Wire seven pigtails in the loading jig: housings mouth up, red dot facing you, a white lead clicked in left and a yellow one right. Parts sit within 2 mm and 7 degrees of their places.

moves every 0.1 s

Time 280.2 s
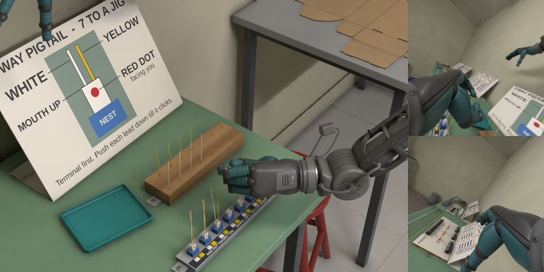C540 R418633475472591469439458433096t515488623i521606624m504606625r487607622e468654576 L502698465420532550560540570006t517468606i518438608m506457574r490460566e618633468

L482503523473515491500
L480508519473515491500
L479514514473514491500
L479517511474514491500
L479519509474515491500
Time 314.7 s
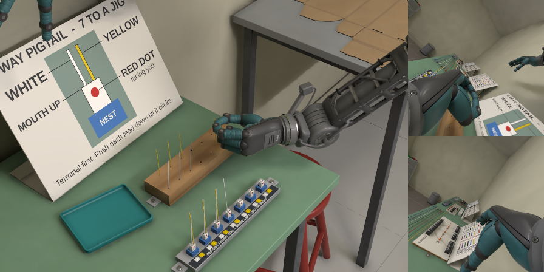C540 R418632475472591469439458433096t515488623i521606624m504606625r487607622e468654576 L500700497408501539538513591000t518460606i520449607m507456566r490459559e610639500

L524500456
L521500452
L519500452499500500500e512494477
L513499452499500499500
L506500456
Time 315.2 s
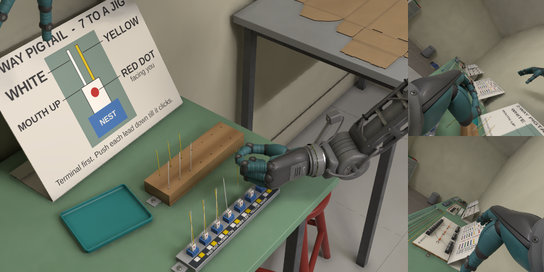C540 R418633475472591469439458433096t515488623i521606624m504606625r487607622e468654576 L509700473408502539539513591000t518460606i520449607m507456566r490459559e616636487

L494500466
L487502479
L488501492
L495501498
hold
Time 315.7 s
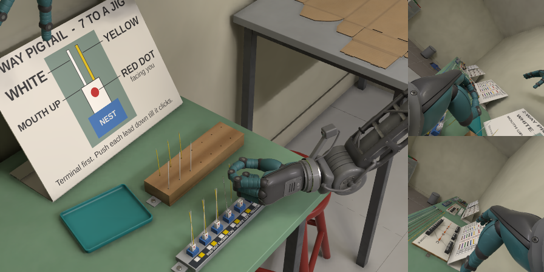C540 R418632475472591469439458433096t515488623i521606624m504606625r487607622e468654576 L505700465408502539539513591000t518460606i520449607m507456566r490459559e614638482

hold
hold
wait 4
L498503496
L496506492
L496507491
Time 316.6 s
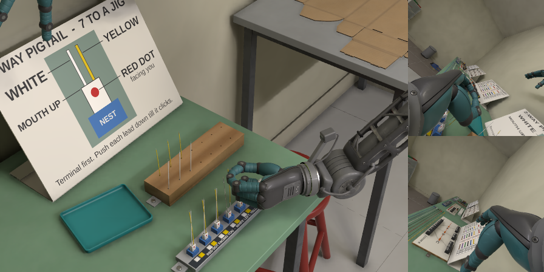C540 R418632475472591469439458433096t515488623i521606624m504606625r487607622e468654576 L504702463408502539538513591000t518460606i520449607m507456566r490459559e613639481

L497505494
L499503497
L499502499
L500501500
L500501501
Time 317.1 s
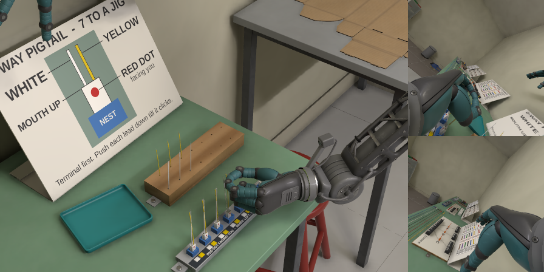C540 R418632475472591469439458433096t515488623i521606624m504606625r487607622e468654576 L503703462408502539538513591000t518460606i520449607m507456566r490459559e611640480

L501502501
hold
L500501501
L500501501
hold
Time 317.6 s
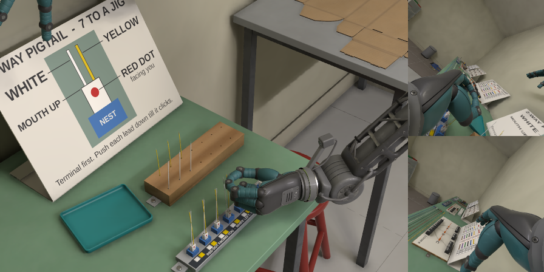C540 R418632475472591469439458433096t515488623i521606624m504606625r487607622e468654576 L504704462408502539538513591000t518460606i520449607m507456566r490459559e611641480

L500501499
L500501499
hold
hold
hold
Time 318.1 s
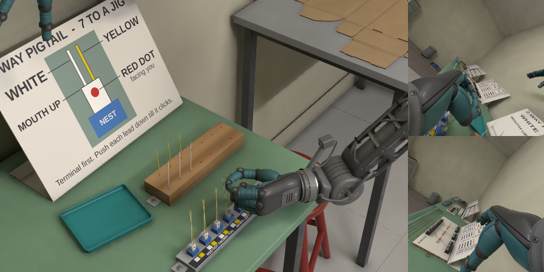C540 R418632475472591469439458433096t515488623i521606624m504606625r487607622e468654576 L504704462408502539538513591000t518460606i520449607m507456566r490459559e611641480

hold
Lm500500499r500499499
L500503500t500498499i500501499
L500505500t500501500i500499500m500500501r500501500
Lt500503500i500498500m500500501r500501501
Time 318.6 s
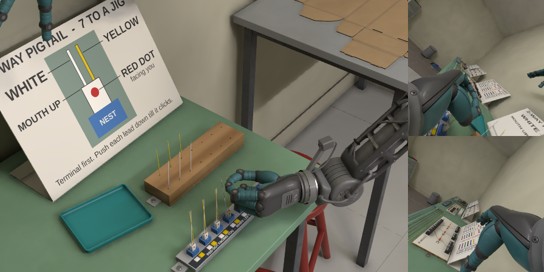C540 R418632475472591469439458433096t515488623i521606624m504606625r487607622e468654576 L504705462408502539538513591000t518460606i520449607m507456566r490459558e610641480

L501501500t500505500i500495500
L509498498t500508500i499489500m500500502r500500502
L516494497498501499500t500506500m500501505r500501504
L516488503490505497500i499494501m500501505r500501505
L509482512482510494500m500500505r500500505
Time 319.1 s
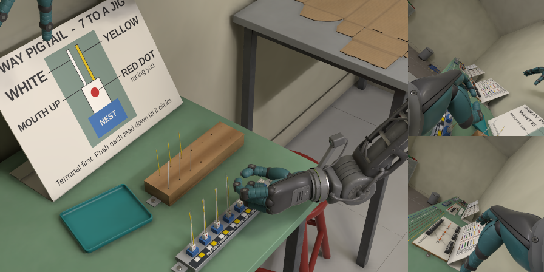C540 R418633475472591469439458433096t515488623i521606624m504606625r487607622e468654576 L509702463410508542543520588006t518468606i519438608m507457571r490460563e614638479

L501481519476513492500i499500500
L497483523474514491500r500500502
L492489526473514491500m500500501
L488495527473514491500
L483502525474515491500
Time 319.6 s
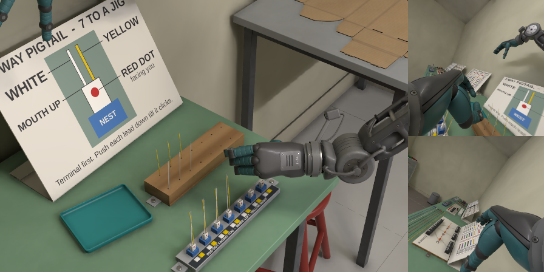C540 R418633475472591469439458433096t515488623i521606624m504606625r487607622e468654576 L506698475425543551566546559006t518468606i518438608m507456574r490460566e622630473

L481508522474515491500
L479513516473515491500
L479517512473514491500
L479519509474514491500
L479520508474514491500
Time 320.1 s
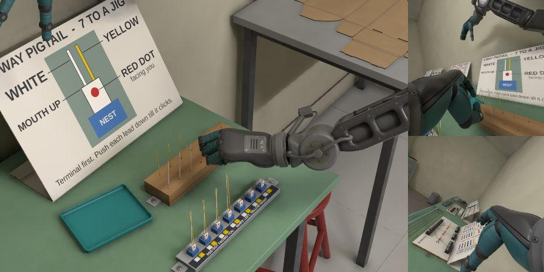C540 R418633475472591469439458433096t515488623i521606624m504606625r487607622e468654576 L497707482446574539583553516006t518468606i518438608m507456574r490460566e616633464

L479521505475514491500
L481520499477513492500
L485515484486508495500
L490510472
L495509475
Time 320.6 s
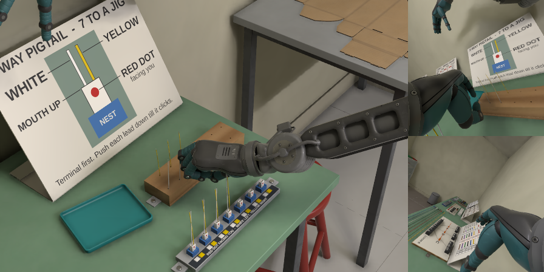C540 R418632475472591469439458433096t515488623i521606624m504606625r487607622e468654576 L489716475457587525588546490006t518468606i518438608m507456574r490460566e604636448

L497510485500500500500
L499508495
hold
hold
hold
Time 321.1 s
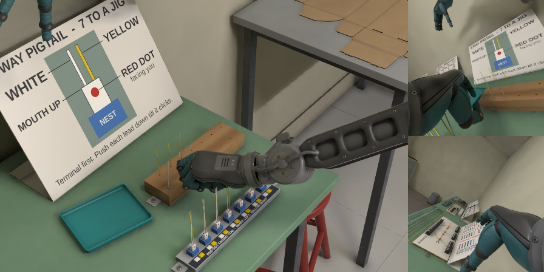C540 R418632475472591469439458433096t515488623i521606624m504606625r487607622e468654576 L489718473457587525588546490006t518468606i518438608m507456574r490460566e602637448

hold
L499499503
L499500506
L499502506
L500504503
L501505500
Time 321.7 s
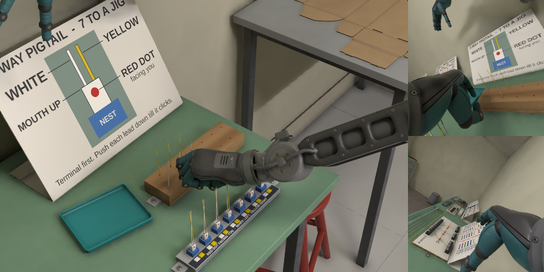C540 R418633475472591469439458433096t515488623i521606624m504606625r487607622e468654576 L488719475457587525588546490006t518468606i518438608m507456574r490460566e602637449

L501505499
L502505498
L503506497
L504507496501500502500
L505507497501500504500
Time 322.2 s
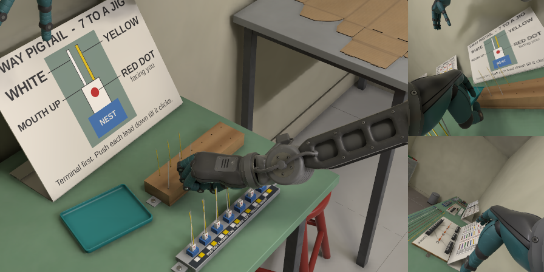C540 R418632475472591469439458433096t515488623i521606624m504606625r487607622e468654576 L489720473457587524588546490006t518468606i518438608m507456574r490460566e602637449

L506510498502500503500
L507513499502500500500
L508517500501500497500
L509521501501500495500
L510522502501500493500
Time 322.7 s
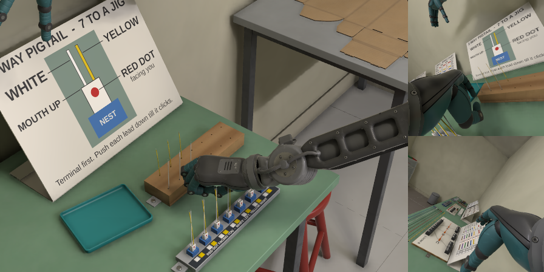C540 R418632475472591469439458433096t515488623i521606624m504606625r487607622e468654576 L492722472463590521591540488006t518468606i518438608m507456574r490460566e602635446

L509521501502500493500
L506519501503500496500
hold
L502515504
hold
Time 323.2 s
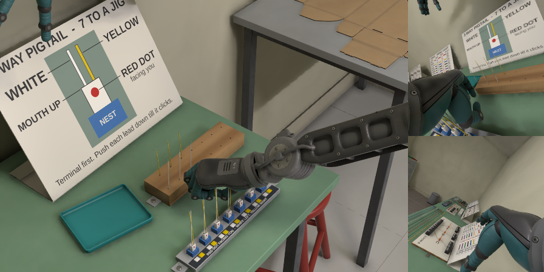C540 R418633475472591469439458433096t515488623i521606624m504606625r487607622e468654576 L494724471473595518595530488006t518468606i518438608m507456574r490460566e599632438

hold
hold
L495503504506500508500
L489493505507500512500
L486485506507501514500
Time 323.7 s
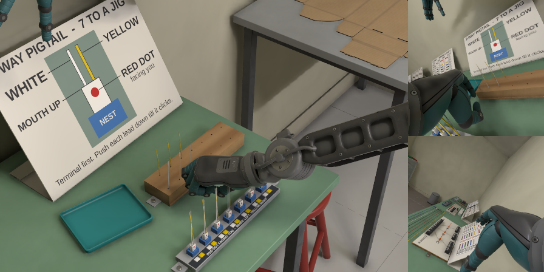C540 R418633475472591469439458433096t515488623i521606624m504606625r487607622e468654576 L492722472466592521592537489006t518468606i518438608m507456574r490460566e600634441

L487481504505500513500
L492483502503500509500
L498489505
L502493515501500502500
L505496525502499502500
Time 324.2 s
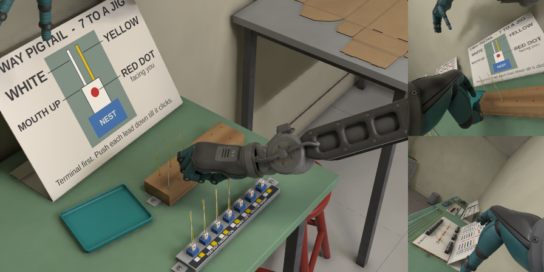C540 R418632475472591469439458433096t515488623i521606624m504606625r487607622e467654576 L489715477457587525588546490006t518468606i518438608m507456574r490460566e604635447

L506498527509495504500e513509537
L506501519516491506500e513511547
L505503510522487508500
L504503506525486509500
L504503506526485510500
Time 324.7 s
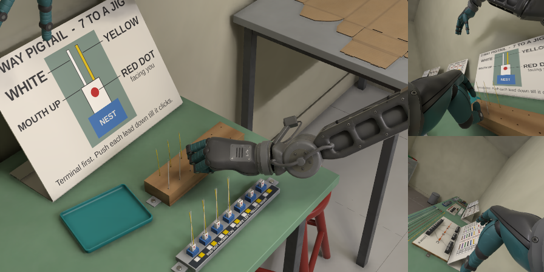C540 R418632475472591469439458433096t515488623i521606624m504606625r487607622e468654576 L492715485442570542581554523006t518468606i518438608m507456574r490460566e609640468

L504504505526485510500
L504503506526485510500
L503502506526485510500
L502500505526485510500
L500498504526485510500
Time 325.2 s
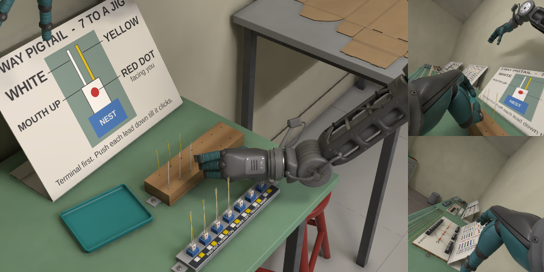C540 R418632475472591469439458433096t515488623i521606624m504606625r487607622e468654576 L493714488421536549561545566006t518468606i518438608m507456574r490460566e606644485

L499496502526486510500
L498497502526486509500
L498498502526486509500
L496498503524487509500
L492498503517490507500
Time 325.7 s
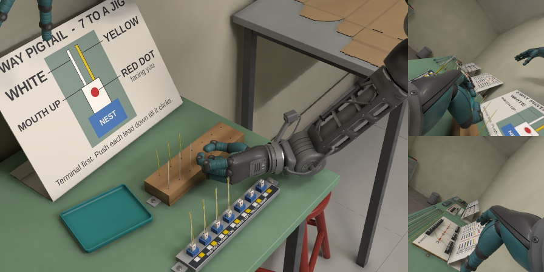C540 R418632475472591469439458433096t515488623i521606624m504606625r487607622e468654576 L491711489407503537537517591006t518468606i518438608m507456574r490460566e599647496

L488497504509495503500
L485498504504498501500
L485499505
L489500504
hold
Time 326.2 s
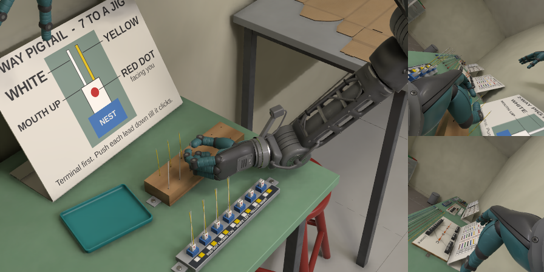C540 R418632475472591469439458433096t515488623i521606624m504606625r487607622e468654576 L484710491406500534534513593006t518468606i518438608m507456574r490460566e594648500

hold
hold
hold
Lt500496500i501505500
L500501500
hold
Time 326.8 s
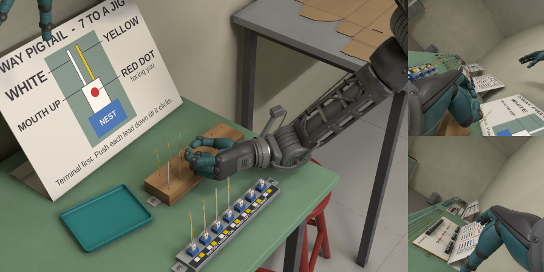C540 R418632475472591469439458433096t515488623i521606624m504606625r487607622e468654576 L485711491406500534534513593001t518465606i519442608m507456574r490460566e594648500

Lt500498500i500505500
Lt500498500i500505500
hold
Lt500498501i501504500
Lt499497501
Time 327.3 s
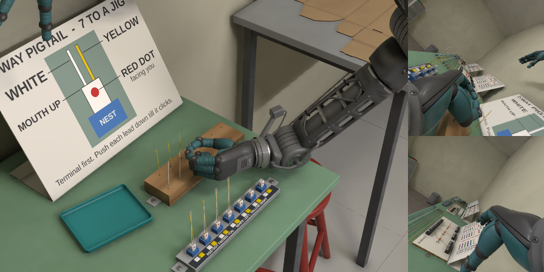C540 R418632475472591469439458433096t515488623i521606624m504606625r487607622e468654576 L485711491406500534534513593000t518462606i519448608m507456574r490460566e594649500

Lt500496500
Lt500495500
Lt500499499i500502499
Lt500497497i500505497m500500498r500500498
Lt501497497i501506496m500500497r500500497
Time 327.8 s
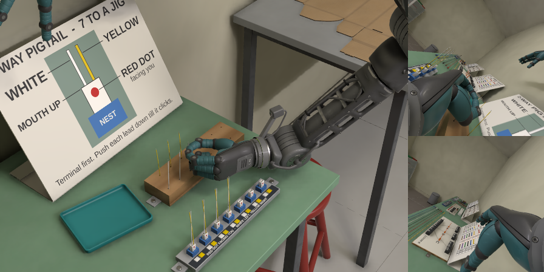C540 R418632475472591469439458433096t515488623i521606624m504606625r487607622e468654576 L485710491406500534534513593000t517460606i519449608m507456573r490460565e594649500

Lt501496497m500500497
Lm500500497r500500497
Lm500500497r500500497
Lm500500497
Lm500500497r500500497
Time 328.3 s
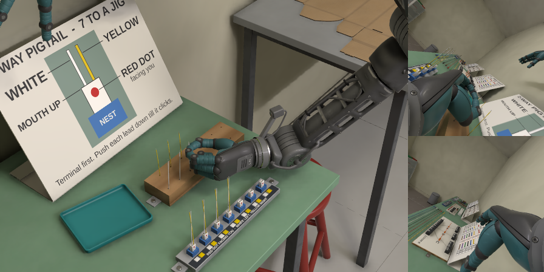C540 R418632475472591469439458433096t515488623i521606624m504606625r487607622e468654576 L485711491406500534534513593000t518460606i520450608m507456568r490460560e594649500

hold
Lm500500497r500499497
hold
Lm500500497r500499498
L500497499
L500491499
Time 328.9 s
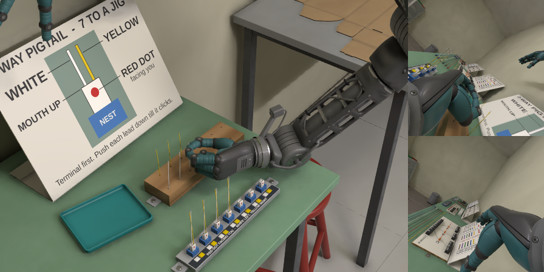C540 R418632475472591469439458433096t515488623i521606624m504606625r487607622e468654576 L484710491406500534534513593000t518460606i520450608m507456564r490459557e594648500

L501485499m500499499r500498499
L501479500
L502479499
L504483498e513492506
L512489494
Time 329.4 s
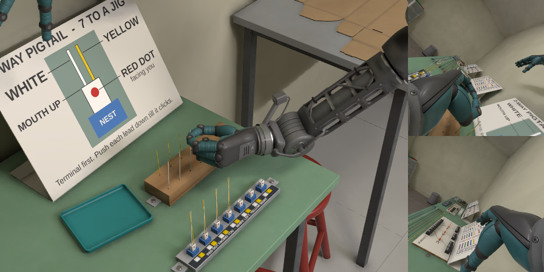C540 R418633475472591469439458433096t515488623i521606624m504606625r487607622e468654576 L486701490406500534534513593000t518460606i520450608m507455563r490457556e601645502

L523494489499500500500
L534498483499501498500
L542499478498502497500
L543500474498502496500
L541500471498502496500
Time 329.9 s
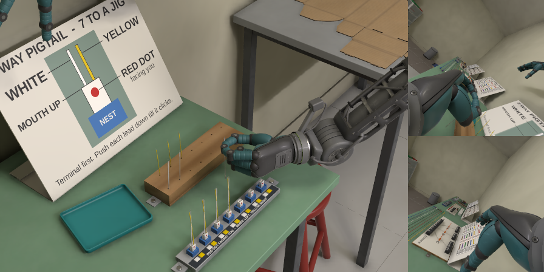C540 R418632475472591469439458433096t515488623i521606624m504606625r487607622e468654576 L504700480407506536537513592000t518460606i520450608m507455563r490457556e614638495

L528500472499502497500
L510501478t500497499i500504498
L497501486m500500501r500500501
L495501494500500500500
Lt500496498m500500502r500501502
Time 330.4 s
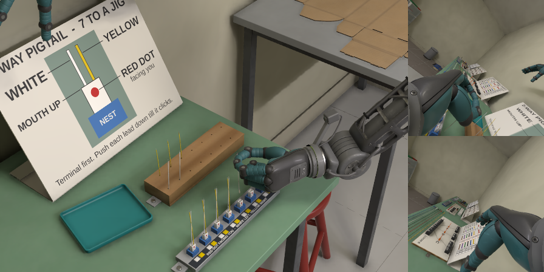C540 R418632475472591469439458433096t515488623i521606624m504606625r487607622e468654576 L508700472408508538539513591000t518460606i519450608m507455564r490457556e618635488

hold
hold
hold
hold
hold
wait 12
